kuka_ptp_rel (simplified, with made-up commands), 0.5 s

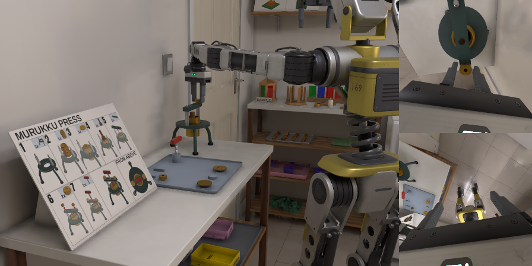R joints 152 5 -124 63 -26 103 -135, 401 -44 504, 0 0 -100, 0 -100 0, 110. L joints 95 38 -92 44 -88 93 -55, 584 382 201, 0 0 -100, 87 50 0, 36. Torso joints 470. Base. Camera -1138 888 486, 93 -28 -23, -29 -96 0

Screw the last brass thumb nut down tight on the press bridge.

L: PTP_REL {A1 5.38, A2 2.02, A3 0.68, A4 2.31, A5 0.05, A6 5.82, A7 28.70}
